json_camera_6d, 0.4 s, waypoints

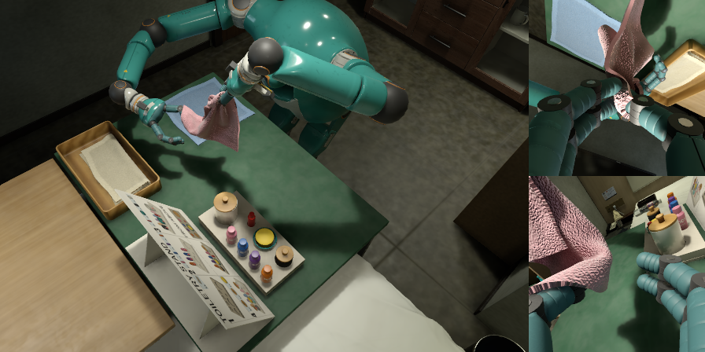R -239 -131 1171, 84 52 -17, -54 84 -6, 37, tips 0 -28 145, 12 26 146, -12 27 147. L -96 -209 1007, -42 13 90, -46 82 -33, 0, tips 0 9 146, 12 -4 146, -12 -5 148. Base. Camera 1057, 5 -58 -81
{"right": {"position": [-0.239, -0.131, 1.171], "rotation": [-0.109, -0.142, -0.984, -0.538, 0.841, -0.062], "gripper": 0.037, "thumb": [0.000, -0.028, 0.145], "index": [0.012, 0.026, 0.146], "middle": [-0.012, 0.027, 0.147]}, "left": {"position": [-0.096, -0.209, 1.007], "rotation": [0.781, 0.556, 0.286, -0.462, 0.821, -0.334], "gripper": 0.000, "thumb": [0.000, 0.009, 0.146], "index": [0.012, -0.004, 0.146], "middle": [-0.012, -0.005, 0.148]}, "base": [0.000, 0.000, 0.000]}

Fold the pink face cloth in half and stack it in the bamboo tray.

{"right": {"position": [-0.257, -0.147, 1.173], "rotation": [-0.147, -0.038, -0.988, -0.558, 0.828, 0.051], "gripper": 0.037, "thumb": [0.000, -0.028, 0.145], "index": [0.012, 0.026, 0.146], "middle": [-0.012, 0.027, 0.147]}, "left": {"position": [-0.096, -0.209, 1.007], "rotation": [0.781, 0.555, 0.285, -0.462, 0.821, -0.335], "gripper": 0.000, "thumb": [0.000, -0.014, 0.133], "index": [0.012, 0.013, 0.138], "middle": [-0.012, 0.015, 0.137]}, "base": [0.000, 0.000, 0.000]}
